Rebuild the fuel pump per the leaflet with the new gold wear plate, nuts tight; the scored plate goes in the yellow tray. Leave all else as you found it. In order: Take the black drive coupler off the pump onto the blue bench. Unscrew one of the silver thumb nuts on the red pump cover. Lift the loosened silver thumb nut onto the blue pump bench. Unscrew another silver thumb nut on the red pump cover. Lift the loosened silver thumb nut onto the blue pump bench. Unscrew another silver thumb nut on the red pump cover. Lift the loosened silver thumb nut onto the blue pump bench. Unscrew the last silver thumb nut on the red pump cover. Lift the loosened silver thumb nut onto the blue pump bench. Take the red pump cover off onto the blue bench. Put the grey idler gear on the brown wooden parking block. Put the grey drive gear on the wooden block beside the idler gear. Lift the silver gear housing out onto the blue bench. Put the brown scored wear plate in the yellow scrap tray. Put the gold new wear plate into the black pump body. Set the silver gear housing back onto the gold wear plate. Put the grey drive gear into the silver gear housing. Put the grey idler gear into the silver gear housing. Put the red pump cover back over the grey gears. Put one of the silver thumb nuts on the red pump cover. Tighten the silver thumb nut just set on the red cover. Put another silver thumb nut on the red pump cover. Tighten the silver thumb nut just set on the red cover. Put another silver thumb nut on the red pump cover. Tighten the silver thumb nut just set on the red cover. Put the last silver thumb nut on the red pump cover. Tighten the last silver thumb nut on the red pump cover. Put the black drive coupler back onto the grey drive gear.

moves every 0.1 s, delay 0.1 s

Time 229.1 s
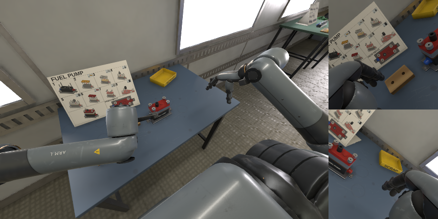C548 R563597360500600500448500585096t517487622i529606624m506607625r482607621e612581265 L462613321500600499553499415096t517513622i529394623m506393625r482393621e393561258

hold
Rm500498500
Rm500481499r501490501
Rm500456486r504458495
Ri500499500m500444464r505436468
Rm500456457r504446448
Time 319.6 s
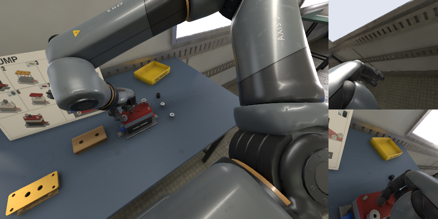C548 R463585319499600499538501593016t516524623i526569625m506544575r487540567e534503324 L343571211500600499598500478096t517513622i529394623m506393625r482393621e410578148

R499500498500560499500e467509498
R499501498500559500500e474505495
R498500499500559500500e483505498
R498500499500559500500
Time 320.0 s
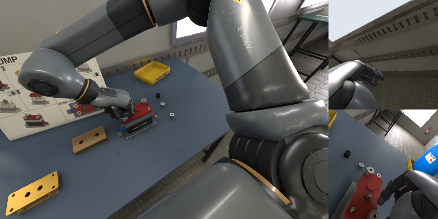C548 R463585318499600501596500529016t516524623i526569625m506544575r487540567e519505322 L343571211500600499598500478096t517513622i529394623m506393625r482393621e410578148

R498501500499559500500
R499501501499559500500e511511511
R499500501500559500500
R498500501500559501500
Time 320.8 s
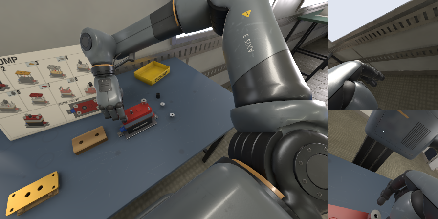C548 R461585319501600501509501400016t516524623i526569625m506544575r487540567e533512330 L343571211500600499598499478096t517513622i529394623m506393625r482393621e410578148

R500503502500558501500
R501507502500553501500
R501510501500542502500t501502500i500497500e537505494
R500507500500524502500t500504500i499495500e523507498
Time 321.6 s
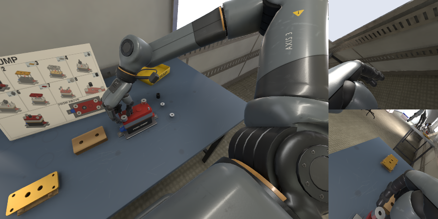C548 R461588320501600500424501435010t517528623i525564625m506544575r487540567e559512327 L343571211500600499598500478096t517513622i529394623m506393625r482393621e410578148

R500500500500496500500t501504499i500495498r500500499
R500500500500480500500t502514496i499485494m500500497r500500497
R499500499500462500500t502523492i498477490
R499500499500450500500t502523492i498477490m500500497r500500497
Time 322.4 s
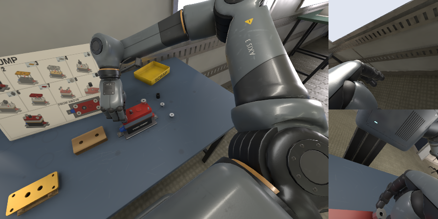C548 R461589319500600500518500402005t515530623i525560624m506544570r487541561e538516332 L343571211500600499598500478096t517513622i529394623m506393625r482393621e410578148

R500499497500441499500
R500499497501441500500t506523492m500500497r500501497
R501499497501440500500e475490488
R502499497501440499500t505522492i498479491m500500497
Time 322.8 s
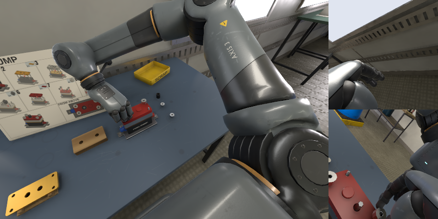C548 R462588319499600500587501452005t515530623i525560624m506544566r487541558e522516330 L343571211500600499598500478096t517513622i529394623m506393625r482393621e410578148

R502499498501441499500t505522493i499480492m500501498r500501499e490481485
R502499499500441500500t504521493i498481492m500501498e498474483
R503499499500440500500t504520493r500501499
R503500499501440500500t504519494i499482493e518481493
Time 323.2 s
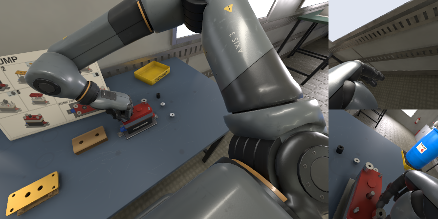C548 R462588319499600499593501537006t516530623i525560624m506545564r487542557e517509324 L343571211500600499598499478096t517513622i529394623m506393625r482393621e410578148

R503500500501441500500t504518494i499483493
R503500501500440500500
R503500501500440500500t503517495i499484494
R502500502500440500500
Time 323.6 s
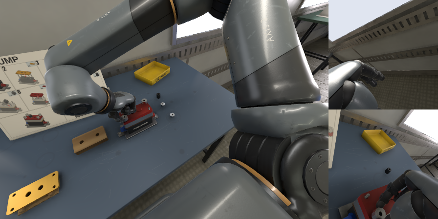C548 R463588319500600499529501596007t517530623i525561624m506545563r486543556e528503323 L343572211500600499598499478096t517513622i529394623m506393625r482393621e410578148

R502500502500441500500t502519494i498482493
R501500501500441501500
R501500501500441501500
R501500501500446501500e553522496
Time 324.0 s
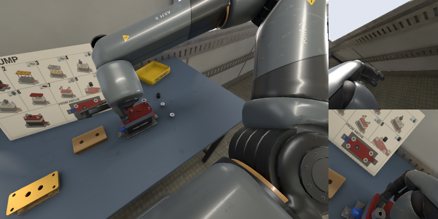C548 R462588320501600499445501584007t517530623i525561625m506545563r486543556e552507326 L343571211500600499598499478096t517513622i529394623m506393625r482393621e410578148

R501500501499456501500t502514496i499487495
R500500501499475501500t501504499i500496499
R501500502500491501500t500499500i500500499
Rt500498500i500501500
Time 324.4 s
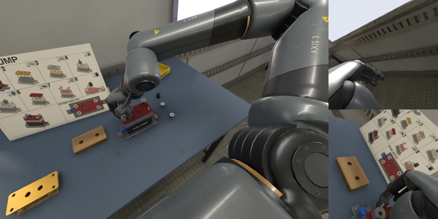C548 R462588320501600500411501545007t517529623i525562625m506545563r486543556e568515325 L343571211500600499598500478096t517513622i529394623m506393625r482393621e410578148

Rt499498500i500501500
Rt499497500i500501500
Rt500495500i501505500m500499502r500499502
Rt500497500i500506499m500500506r500499505
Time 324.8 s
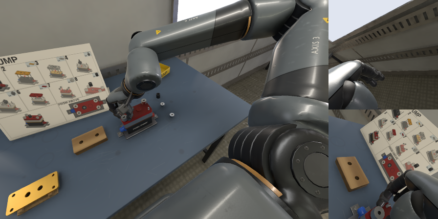C548 R462588320501600500411500545011t517527623i525564625m506545563r486543556e568515325 L343571211500600499598500478096t517513622i529394623m506393625r482393621e410578148

R500500499i500505500m500498507r500499505
R500499499500503500500i500502500m500499507r500499505
R501495499500518500500m500500506r500499505
R501491499500537500500i500499500r500499505
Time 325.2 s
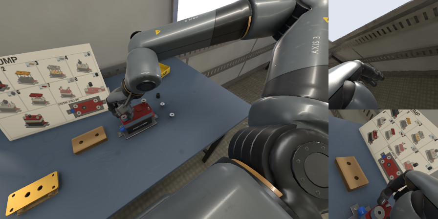C548 R462588320501600500413501549016t517524623i526570625m506543571r487541562e568515325 L343571211500600499598500478096t517513622i529394623m506393625r482393621e410578148

R501491499500550500500e458473498
R500494499501556500500e444472498
R500497499501560499500m500500501e436477497
R500499498501560499500
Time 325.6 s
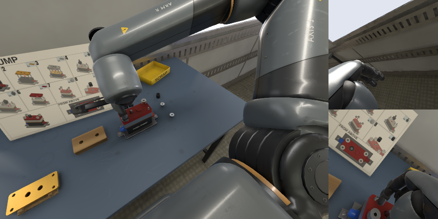C548 R463585320500600499470501595016t517524623i526569625m506544574r487540566e553505325 L343571211500600499598500478096t517513622i529394623m506393625r482393621e410578148

R500499498501560499500e441492494
R500500498501559499500
R500500498501559499500
R499500498500559500500e467510499
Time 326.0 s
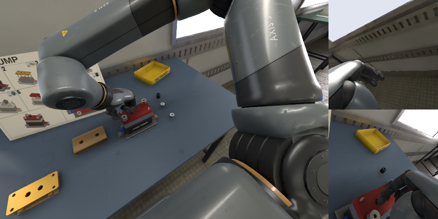C548 R463585319500600500555501583016t517524623i526569625m506544575r487540566e529502323 L343571211500600499598500478096t517513622i529394623m506393625r482393621e410578148

R499500498500560500500
R499500498500559499500
R499501499500559499500e492515507
R498501500500559500500
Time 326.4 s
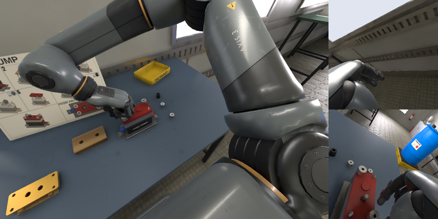C548 R462584318500600500600500509016t517524623i526569625m506544575r487540566e518507324 L343571211500600499598500478096t517513622i529394623m506393625r482393621e410578148

R498500500500559501500
R498500501500559501500e520508511
R499500502499559501500
R499500502499559501500
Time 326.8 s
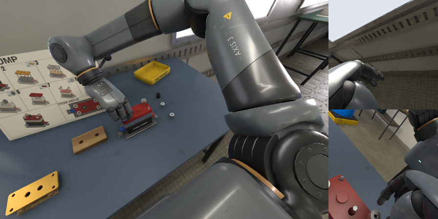C548 R461584318501600501570501429016t517524623i526569625m506544575r487540566e521512327 L343571211500600499598500478096t517513622i529394623m506393625r482393621e410578148

R499500502499560501500e542498506
R499500502500560501500
R500501501500560501500
R501503501500558501500
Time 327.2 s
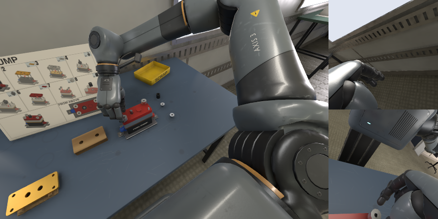C548 R461585319501600501490501401016t517524623i526569625m506544575r487540566e538512330 L343571211500600499598499478096t517513622i529394623m506393625r482393621e410578148

R501507502500553501500
R500509501500544502500t500501500i500498500
R500506501500527502500t500504500i499496500e523503495
R500502500
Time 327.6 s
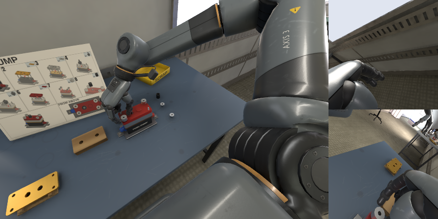C548 R461588320501600500426501432015t517525623i525568625m506544575r487540566e556511327 L343571211500600499598500478096t517513622i529394623m506393625r482393621e409578148

Ri500496500
R500500500500500500500t500503500i499495500
R500500500
R500500500500496500500t500503500i500499500
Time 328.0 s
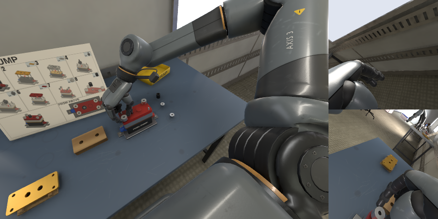C548 R461588320501600500424500435009t517528623i525563625m506544575r487540566e559511327 L343571211500600499598500478096t517513622i529394623m506393625r482393621e410578148

R500500499500481500500t501504499i500495498m500500499
R499500499500464500500t502513496i499486494m500500497r500500498
R499500499500451500500t502522492i498477490r500500497
R499500499500444500500t502524492i498477490m500500497e453507509
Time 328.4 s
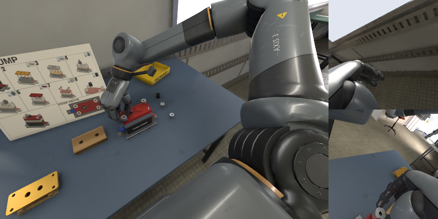C548 R461588319501600500453500412006t517530623i525561624m506544573r487540565e553513329 L343571211500600499598500478096t517513622i529394623m506393625r482393621e409578148

R499500498500441500500t502523492i498477490m500500497r500500497
R499499498500441500500m500500497r500500497
R499499498500441500500t504523492m500500497e454500495
R499499497501441500500m500500497r500500497
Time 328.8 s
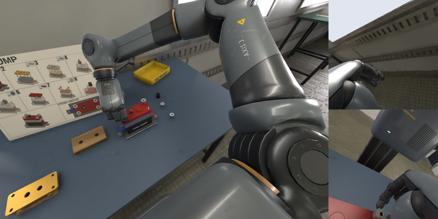C548 R462588319500600500537500407005t515531623i525560624m506544570r487540562e533516332 L343571211500600499598500478096t517513622i529394623m506393625r482393621e409578148

R500499497501440500500
R501499497501440499500i498479491m500500497r500501497e473492488
R501499498501441499500
R502499498500440499500t505523492i498480491m500500497r500501498e490486489
